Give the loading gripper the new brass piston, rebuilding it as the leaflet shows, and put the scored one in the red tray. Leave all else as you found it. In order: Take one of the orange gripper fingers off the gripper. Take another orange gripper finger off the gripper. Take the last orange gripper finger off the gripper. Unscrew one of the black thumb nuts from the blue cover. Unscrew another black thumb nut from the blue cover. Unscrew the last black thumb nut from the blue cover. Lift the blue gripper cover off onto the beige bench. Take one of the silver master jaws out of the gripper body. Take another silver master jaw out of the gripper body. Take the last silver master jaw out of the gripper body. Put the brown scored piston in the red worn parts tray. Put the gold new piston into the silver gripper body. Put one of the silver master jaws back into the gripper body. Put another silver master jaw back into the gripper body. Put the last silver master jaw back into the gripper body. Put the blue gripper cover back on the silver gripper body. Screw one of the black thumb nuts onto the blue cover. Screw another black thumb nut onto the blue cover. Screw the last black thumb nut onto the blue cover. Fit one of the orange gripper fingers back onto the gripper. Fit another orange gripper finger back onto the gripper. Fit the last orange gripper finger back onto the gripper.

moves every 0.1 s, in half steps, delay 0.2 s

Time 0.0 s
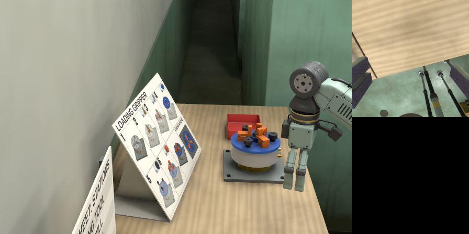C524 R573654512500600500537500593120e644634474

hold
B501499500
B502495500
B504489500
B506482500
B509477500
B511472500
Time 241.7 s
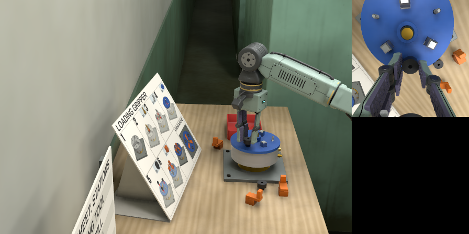C524 R554665589500600500578500437026e632632555

R500500500499614498500
R500500500499608498500e487524498
R500500500502568499500
R500500500500528500500
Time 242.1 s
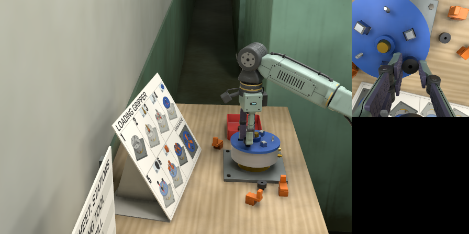C524 R554665590500600500496500400026e632634555

hold
hold
R500500500500500500515
R500500500500500500508
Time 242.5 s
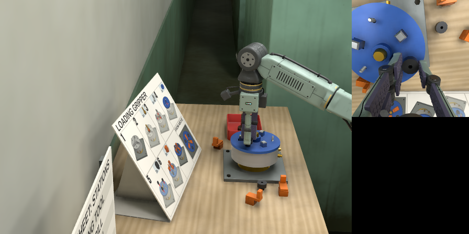C524 R554665590500600500475500403026e631636555

hold
hold
R500500500500492500500
R500500500500454500500e504490501
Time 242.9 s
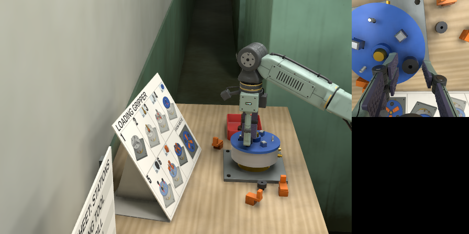C524 R554665590500600500475500403040e631636555

R500500500500412500500e509478503
R500500500500390500500
R500500500500386500500e514472504
R500500500500386500500
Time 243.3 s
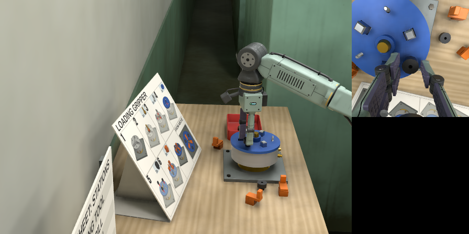C524 R554665590500600500517500401034e631634555

R500500500500382500500e514468506
R500500500500386500500
R500498500498384501500e504494501
R500500500498386501500
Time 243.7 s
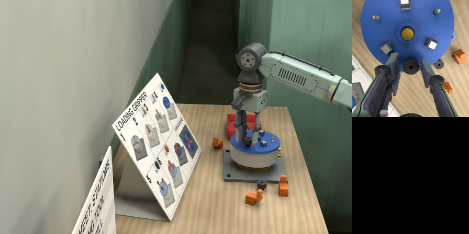C524 R554665590500600500583500445034e634628556

R500502500500384500500e499504498
R500500500501382502500
R500500500501386502500e501504497
R500500500500386500500
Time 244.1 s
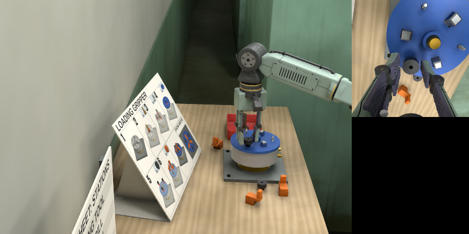C524 R554665590500600500599500513034e634627556

R500500500500384500500e501498502
R500498500500384500500e498502501
R500500500500386500500
R500500500500386500500e496504499
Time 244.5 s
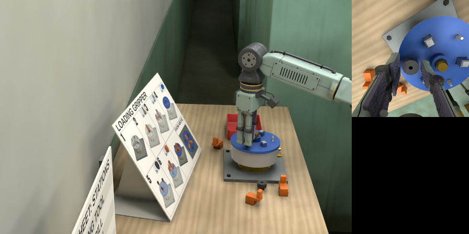C524 R554665590499600500549500587034e635626556

R500500500498384501500
R500500500500384500500e500498500
R500500500500386500500e498502501
R500500500500386500500
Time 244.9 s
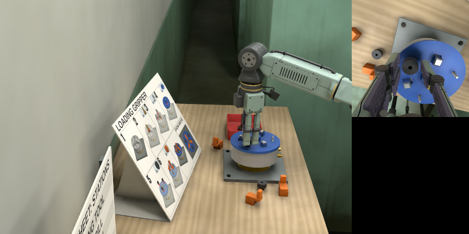C524 R554665590500600499469500595034e635627556

R500500500500386500500e497504499
R500500500500386500500
R500502500498386501500e497504499
R500500500498386501500
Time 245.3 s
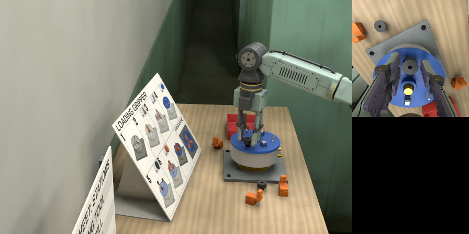C524 R554665590500600500409500542034e635626556

R500500500500386500500e500502500
R500500500500386500500
R500500500500392500500e501496502
R500498500498432501500
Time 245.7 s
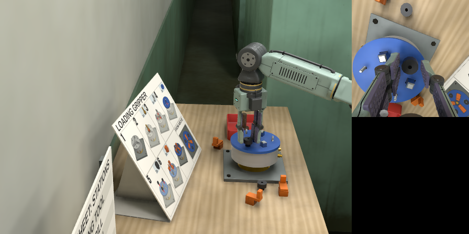C524 R554665589501600500408500462034e634626557

R500500500499472503500
R500500500
R500500500500500500482
hold
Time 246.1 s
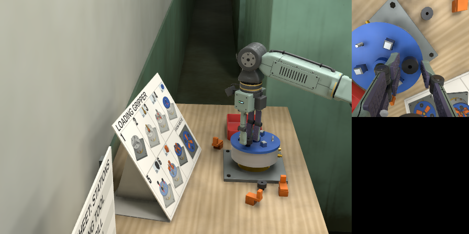C524 R554665590500600499431500428034e635625557

hold
hold
hold
hold
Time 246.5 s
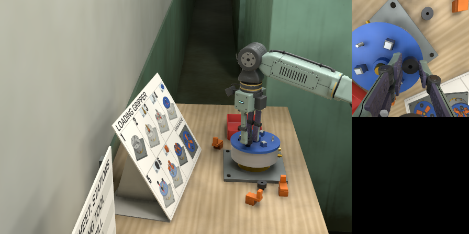C524 R554665590500600500431500428027e635625557

R499500498500508500500
R499500498500546500500
R500500500500588500500
R500500500502610499500e487530493
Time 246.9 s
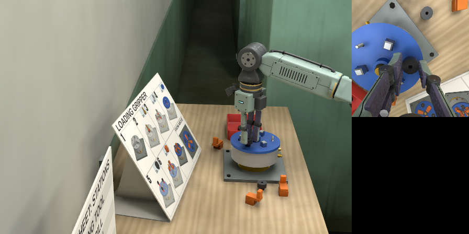C524 R554665590500600500427500432026e635625557

R499500498502616499500
R499500498500614500500e495510497
R497500499500616500500e500498500
R497500499500616500500
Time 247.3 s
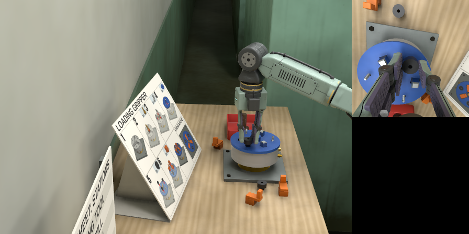C524 R554665590500600500400500492026e633632555

R497500499499614498500e501496502
R497500499499616498500e501494502
R497500499500616500500e500500500
R497500499500614500500e501496502
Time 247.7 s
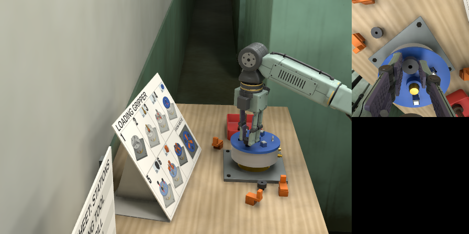C524 R554665590500600500426500567026e633632555

R497500499500616500500e500500500
R497500499500616500500e501496502
R497500499500618500500e500500500
R498500501500616500500e497506499
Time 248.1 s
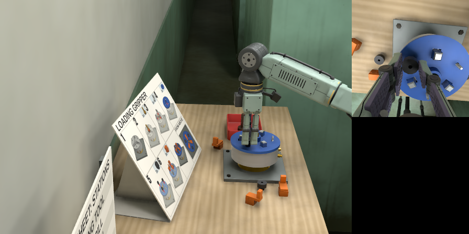C524 R554665590500600500509500600026e633632555

R496500501502616499500e501494502
R498500501502616499500e501496502
R498500501502616499500e498504501
R498500501502614499500e500500500
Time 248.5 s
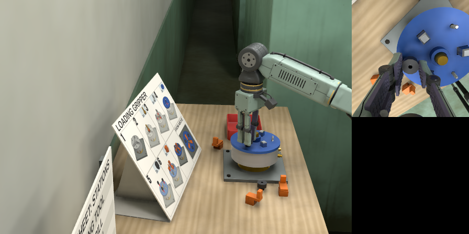C524 R554665589500600500573500569026e633632555

R498500501502614499500e496500501
R498500501502618499500e498498501
R498500501502616499500e498500501
R498500501500616500500e494502502
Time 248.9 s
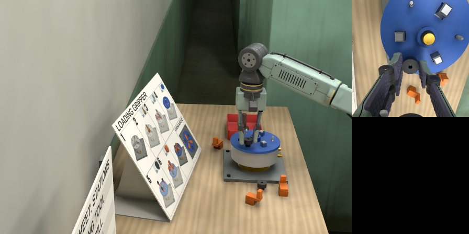C524 R554665589500600500599500483026e633632555

R498500501500616500500e499496503
R498500501499618498500e499498503
R498500501499616498500e494508500
R500500500499614498500
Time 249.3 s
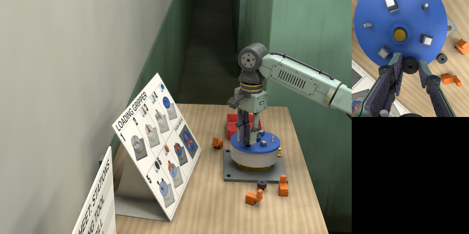C524 R554665589500600500563500423026e633632555

R500500500500610500500e493514498
R500500500500568500500
R500500500500528500500e503492501
hold
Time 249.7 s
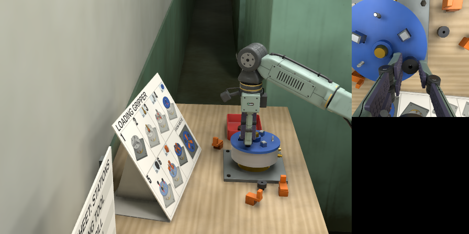C524 R554665590500600500480500402026e631635555

hold
R500500500500500500514
R500500500500500500508
hold
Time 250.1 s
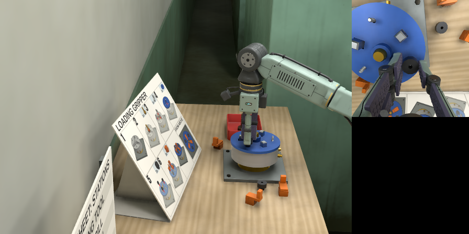C524 R554665590500600500476500403026e631634555

hold
R500500500500492500500
R500500500500454500500e505488503
R500500500500414500500
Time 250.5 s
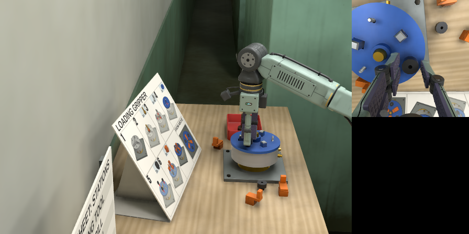C524 R554665590500600500476500403034e631634555

R500500500500390500500e512474505
R500500500500386500500
R500498500500384500500e515466508
R500500500500386500500e509482503
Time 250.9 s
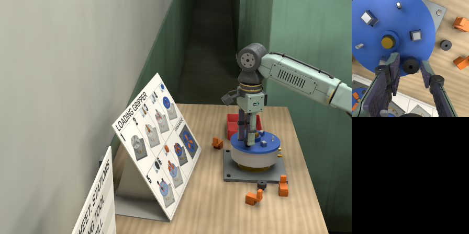C524 R554665590500600500536500407034e633631555

R499500498498384501500e504494501
R500500500498386501500
R500500500500384500500e499504498
R500500500501382502500
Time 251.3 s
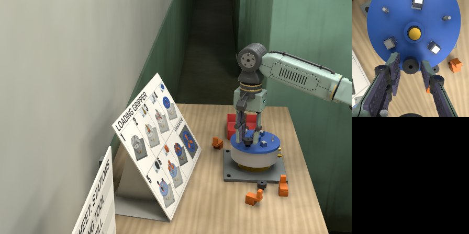C524 R554665589500600500593500462034e634627556

R500500500501382502500e499504498
R500500500500384500500
R500500500500384500500e498500501
R500500500500384500500e497504499
